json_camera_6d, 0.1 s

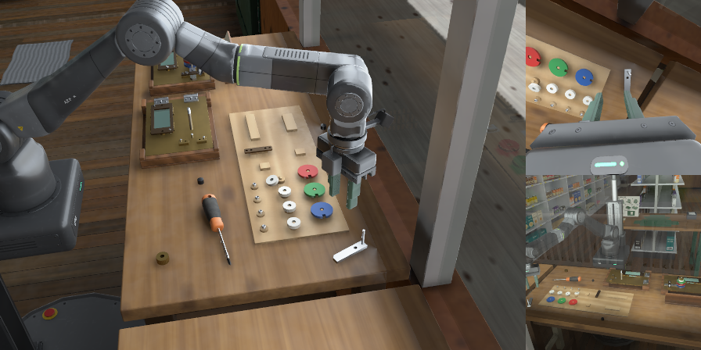R 155 40 1087, 4 79 61, 59 48 -65, 38. Base. Camera 815, -4 -79 -61
{"arm": {"position": [0.155, 0.040, 1.087], "rotation": [0.806, -0.387, 0.447, 0.590, 0.477, -0.651], "gripper": 0.038}, "base": [0.000, 0.000, 0.000]}

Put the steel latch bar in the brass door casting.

{"arm": {"position": [0.182, 0.076, 1.083], "rotation": [0.836, -0.370, 0.405, 0.546, 0.496, -0.675], "gripper": 0.038}, "base": [0.000, 0.000, 0.000]}
